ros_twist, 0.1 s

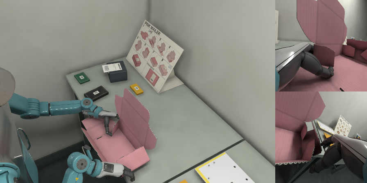R 442 -175 50, 25 1 -97, 83 -52 21, 86, tips 15 -3 125, 21 98 126, 4 97 126. L 555 81 10, -2 -85 -52, -92 22 -32, 57, tips 31 -12 120, 21 -85 125, 4 -84 125. Base. Camera 224 -707 1037, 37 65 -66, 87 -49 0

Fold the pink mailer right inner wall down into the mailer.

right_twist: {linear: {x: 0.023, y: 0.069, z: -0.002}, angular: {x: -0.05, y: -0.07, z: -0.09}}
right_gripper: {position: 0.086}
right_thumb: {thumb_x: 0.000, thumb_y: 0.000, thumb_z: 0.000}
right_index: {index_x: 0.000, index_y: 0.000, index_z: 0.000}
right_middle: {middle_x: 0.000, middle_y: 0.000, middle_z: 0.000}
left_twist: {linear: {x: 0.000, y: 0.000, z: 0.000}, angular: {x: 0.00, y: 0.00, z: 0.00}}
left_gripper: {position: 0.067}
left_thumb: {thumb_x: 0.018, thumb_y: 0.000, thumb_z: 0.010}
left_index: {index_x: 0.000, index_y: 0.000, index_z: 0.000}
left_middle: {middle_x: 0.000, middle_y: 0.000, middle_z: 0.000}
cmd_vel: {linear: {x: 0.000, y: 0.000}, angular: {z: 0.00}}
